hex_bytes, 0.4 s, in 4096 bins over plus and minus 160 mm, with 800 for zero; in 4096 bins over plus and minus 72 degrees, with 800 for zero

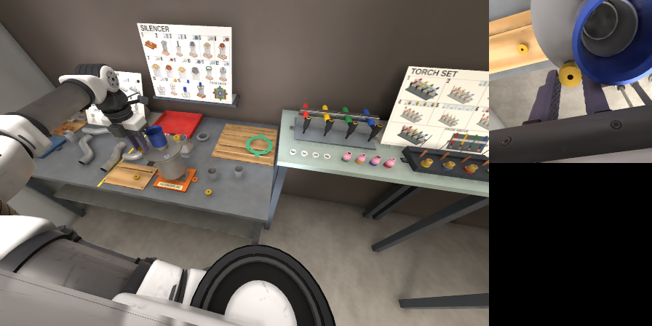R -354 393 419, 0 100 -1, 98 0 -22, 25. Base. Head 11 49. Camera 610, 0 75 66, 100 0 0

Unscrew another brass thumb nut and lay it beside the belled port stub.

80581957D800800829FF8800800800800800
